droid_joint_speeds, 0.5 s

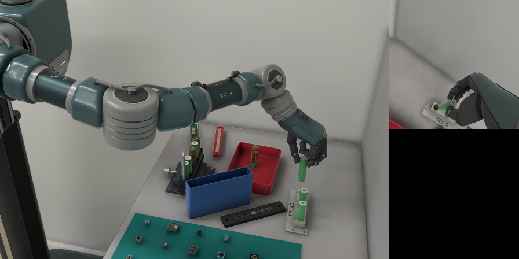R joints 83 17 -90 67 52 -64 62, 721 0 927, 2 1 -100, 100 -4 2, 11, tips 15 32 124, 24 58 125, 6 59 125, -10 40 60, -21 40 54. Torso joints 685. Base. Camera 655 -917 1568, -18 83 -54, 98 21 0

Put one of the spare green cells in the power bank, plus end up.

[0.17, 0.32, 0.04, 0.92, 0.03, -0.46, 0.40, 1.00, 0.001, 0.008, -0.003, 0.000, -0.003, 0.000, 0.000, -0.004, 0.000, 0.000, 0.002, -0.005, -0.001, 0.002, -0.006, -0.004, 0.000, 0.000, 0.000]
